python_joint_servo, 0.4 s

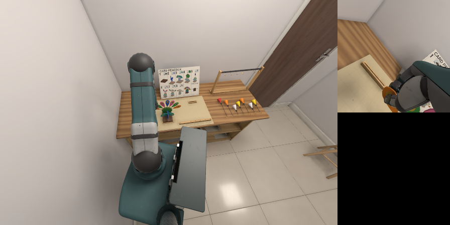R joints 73 47 124 -34 -10, 212 -477 921, -7 -14 -99, 41 -91 10, 0, tips 16 40 124, 21 53 125, 4 52 126. Torso joints 776. Base. Head -78 54. Camera -44 102 1718, 12 -57 -81, -98 -21 0
arm.servo_j([1.281, 0.824, 2.158, -0.591, -0.173])
arm.gripper.move(0.000)
arm.move_thumb(0.016, 0.040, 0.124)
arm.move_index(0.021, 0.053, 0.125)
arm.move_middle(0.004, 0.052, 0.126)
torso.move(0.776)
base.move(0.000, 0.000, 0.000)
head.move(-1.358, 0.950)

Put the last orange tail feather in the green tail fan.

arm.servo_j([1.305, 0.849, 2.149, -0.615, -0.190])
arm.move_thumb(0.017, 0.052, 0.119)
arm.move_index(0.020, 0.045, 0.122)
arm.move_middle(0.004, 0.047, 0.123)
